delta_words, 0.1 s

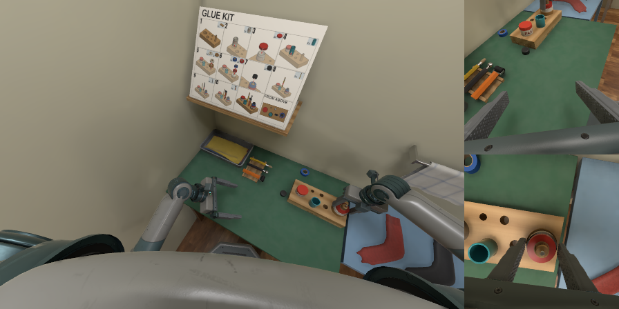R 500 720 222, 5 99 9, 88 0 -48, 61. L 15 680 239, 76 65 7, 10 0 -100, 127. Base. Head 6 54. Camera 799, 0 81 58, 100 0 0

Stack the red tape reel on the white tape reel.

R right 0 tipaway 0 L right 0 B500500500
